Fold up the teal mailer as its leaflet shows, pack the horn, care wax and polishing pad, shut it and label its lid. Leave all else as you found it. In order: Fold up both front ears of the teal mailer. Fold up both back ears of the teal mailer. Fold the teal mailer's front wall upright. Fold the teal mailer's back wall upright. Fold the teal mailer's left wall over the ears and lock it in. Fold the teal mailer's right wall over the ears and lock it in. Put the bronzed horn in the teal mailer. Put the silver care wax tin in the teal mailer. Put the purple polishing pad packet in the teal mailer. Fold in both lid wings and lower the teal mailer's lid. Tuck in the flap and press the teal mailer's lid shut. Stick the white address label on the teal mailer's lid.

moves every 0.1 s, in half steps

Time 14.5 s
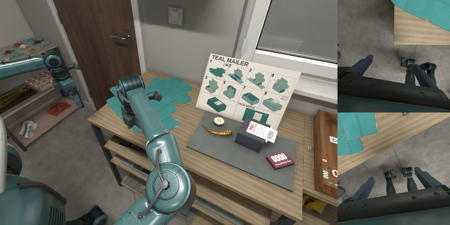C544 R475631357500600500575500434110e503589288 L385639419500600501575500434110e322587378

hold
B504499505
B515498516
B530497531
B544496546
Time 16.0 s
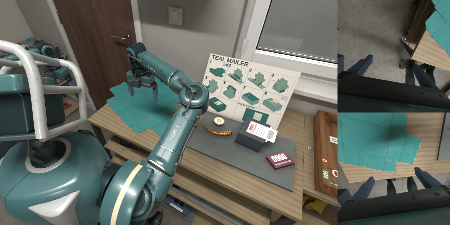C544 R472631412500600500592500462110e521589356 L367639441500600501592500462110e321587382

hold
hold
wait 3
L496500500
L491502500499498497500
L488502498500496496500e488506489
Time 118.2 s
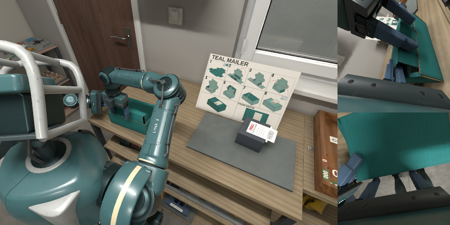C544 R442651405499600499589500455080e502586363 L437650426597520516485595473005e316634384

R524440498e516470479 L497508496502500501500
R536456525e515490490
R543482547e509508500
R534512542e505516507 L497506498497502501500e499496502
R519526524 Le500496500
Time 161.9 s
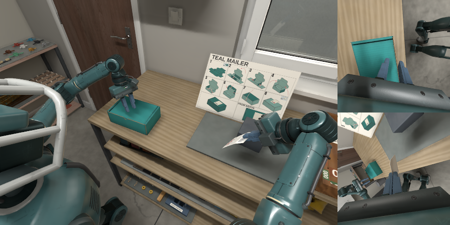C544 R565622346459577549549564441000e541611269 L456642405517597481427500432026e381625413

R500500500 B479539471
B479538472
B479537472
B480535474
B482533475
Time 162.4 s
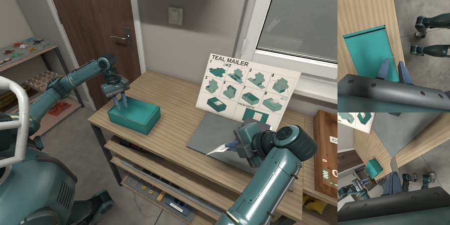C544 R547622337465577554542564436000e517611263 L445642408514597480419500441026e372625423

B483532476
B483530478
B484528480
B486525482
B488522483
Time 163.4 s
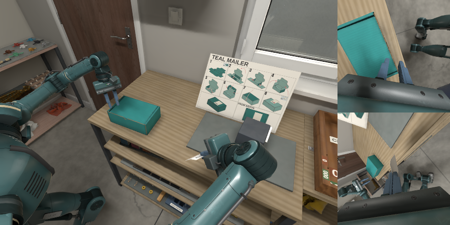C544 R528622329471577557534564431000e487611259 L435642412512597478413500451026e364625436

hold
hold
hold
hold
hold
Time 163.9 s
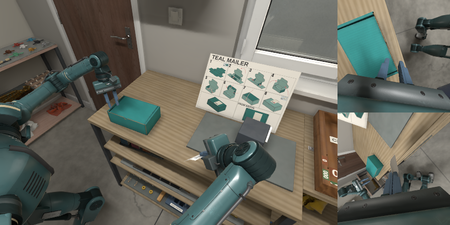C544 R527622329471577557534564431000e486611259 L435642412512597478413500451026e363625436

hold
R481506526509512500500 L510502519500488500475e495490502
R461510554519524499500 L521504539500474500500e492482502
R445514570528532499500 L530504553500464500500e497488501
R436516581532538500500 L534506558500458500500e510494499
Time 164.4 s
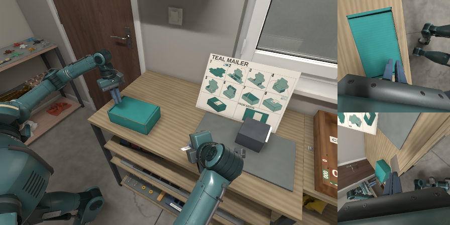C544 R519625341484567572522574436000e486618250 L440643421516597480425499434003e363622437

R429518591534542501500 L537508562501454498500e510496499
R424516595536544502500 L537506564501452498500
R427516590536540502500 L531504556501458498500
R433514579532532500500 L523504540500468500500
R436514574528528499500 L517504528500478500500
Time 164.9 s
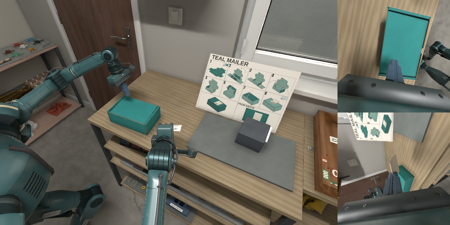C544 R500629364514542590503590457000e484628243 L448644435523597487454499411000e366622436

R437514572525528500500 L509502517503488499500
R440514570525528500500
R439514572525528500500 L500500500500500500500
R438514575527530501500
R433514579525530500500e461592620
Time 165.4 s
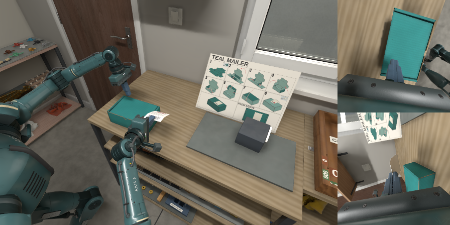C544 R483634384537522590493598479000e482645263 L449644436523597489457500410000e367622436

R424516586517520498500e456566620
R418520589e456538615
R417526591e454524607
R420526586500500500500e451516596
R431520571e453510577
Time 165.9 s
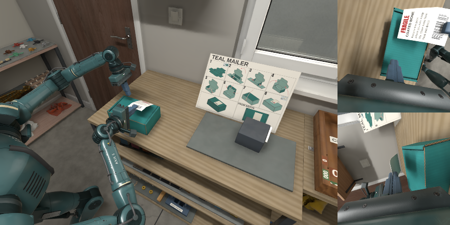C544 R461639408542517589493598484000e469657294 L449644436523597489457500410000e367622436

R448514551e463506555
R474508527e481504526
Re496500507
hold
hold
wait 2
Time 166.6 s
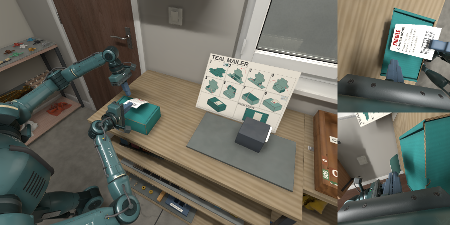C544 R456641413542517589493598484000e464657301 L449644436523597489457500410000e367622436

R503500499 L500498500
hold
R501500498 L501498498
hold
hold
R502516501
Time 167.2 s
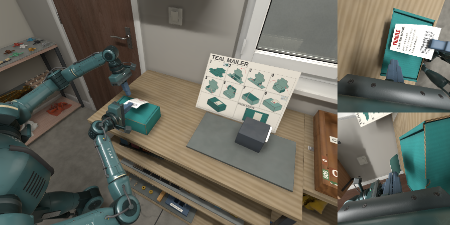C544 R456641413542517589493598484000e464657301 L449644436523597489457500410000e367621436

R502532501e484528491 L503502499
R500536496e477540487 L517504491
R496530491 L533508482
R496528491 L549512474
R498528495 L559516469
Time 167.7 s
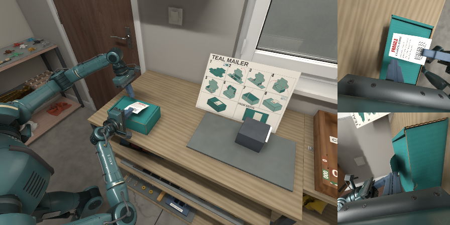C544 R456648412542517589493598484000e461665297 L454645433523597489457500410000e373622434

R499526497 L558526470
R498520499 L550536475
L528544486
R500504500 L510542494
L500526500
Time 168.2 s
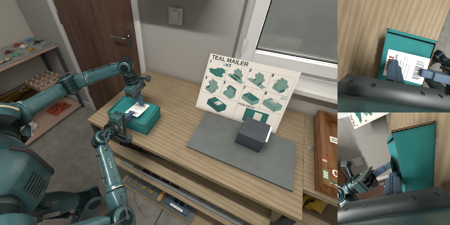C544 R456654411542517589493598484000e459667296 L466655427523597489457500410000e381625431

R500500500500500500512
R500498500
R499494502
R499494502
R501494503
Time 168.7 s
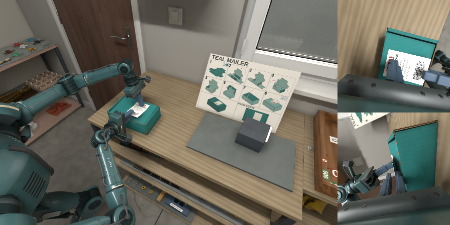C544 R456653411542517589493598484012e459667296 L466655427524597489457500410000e381626431

R500496500
R500498500
hold
hold
R494500485 L500510500
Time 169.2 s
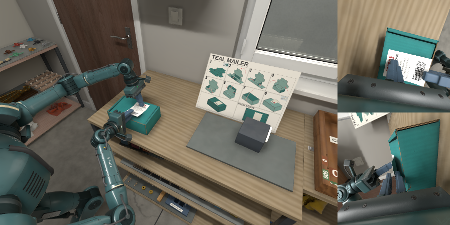C544 R456652411542517589493599484012e460667296 L466655427524597489457500410000e381626431

R487500470e506506481
R481498455e508510473 L500512500
R480494445e507512467
R485488441e511510465
R492482441e513504464 L500508500
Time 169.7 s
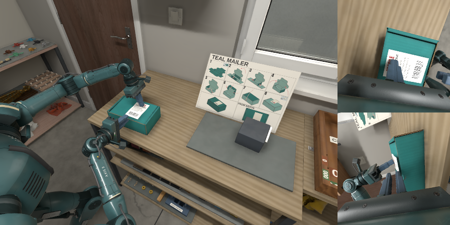C544 R451651400542517589493599484012e462669289 L466655427524596489457500410000e381626431

R496480441e513502464 L500494500
R495478440e513500464 L497478496
R495478440e512500466 L485474466
R495478442e512498466 L471486441
R496482450e511498472 L477516455
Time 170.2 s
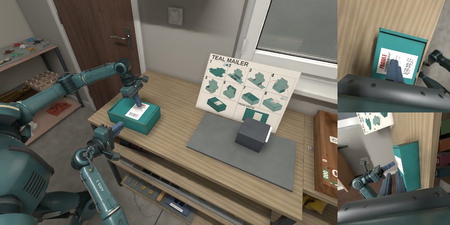C544 R450644382542517589493598484012e465669279 L462651420523597489457500410000e379625432

R498486462500500500540e507498479 L492538486
R499492481500500500540e503498490 L498532499
R498496495500500500540
R500502500500500500540 L500512500
R502502501500500500536
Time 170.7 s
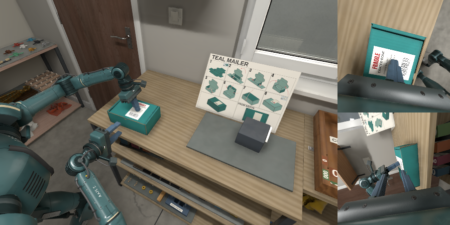C544 R449642377542517589493599484044e466669276 L461655418524596489457500410000e377627432

hold
hold
hold
L500508500
L500492500
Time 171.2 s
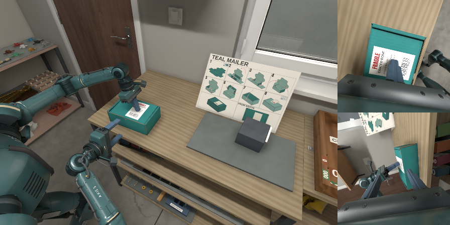C544 R449642377542517589493599484071e466669276 L461655418524596489457500410000e377627432

L498474495
L485472466e494488503
L473488441e485496506
L478520458e484510505
L493540484e487520502
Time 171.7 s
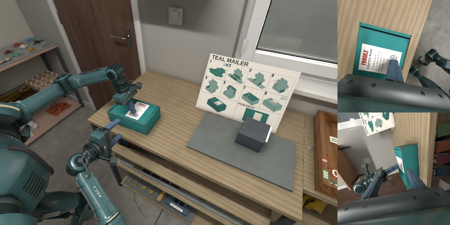C544 R449642377542517589493599484071e466669275 L457653410524597489457500410000e376627433

L498532499e492510502
L500506500e497502501
L500484500
L499456502
L495428504
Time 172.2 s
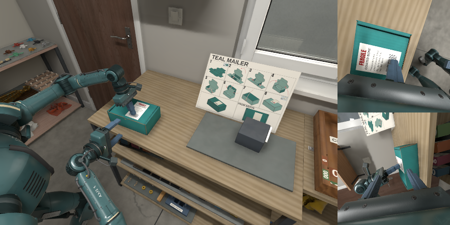C544 R449642377542517589493599484071e466669276 L457652410523597489457500410000e376626433

L484422507500500500540
L455436514500500500540
L427452521500500500540
L414458523500500500540
L415462521500500500540
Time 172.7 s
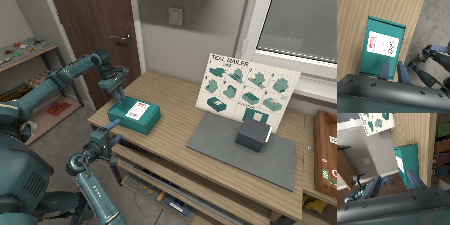C544 R449642377542517589493599484071e466669276 L443636414524597489457500410026e366620436

R500500500e502500501 L428468519499500502540e434482511
L444476514499500502536e442472506
L468486508
hold
hold
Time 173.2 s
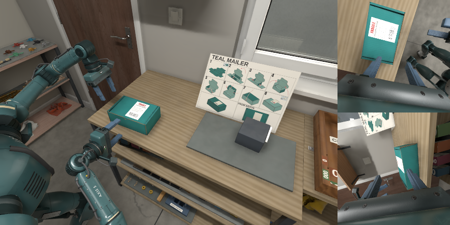C544 R449642377542517589493599484071e467669276 L431630417523597489457500410070e355616438

hold
hold
hold
hold
hold
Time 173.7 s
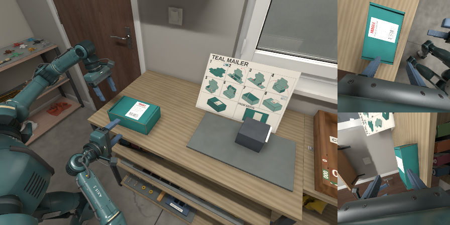C544 R449642377542517589493599484071e467669276 L431630417523597489457500410071e355616438

hold
hold
hold
hold
hold
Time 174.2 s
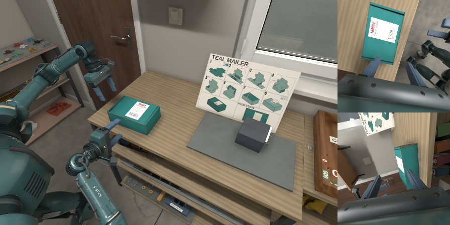C544 R449642377542517589493599484071e467669276 L431630417523597489457500410071e355616438

done
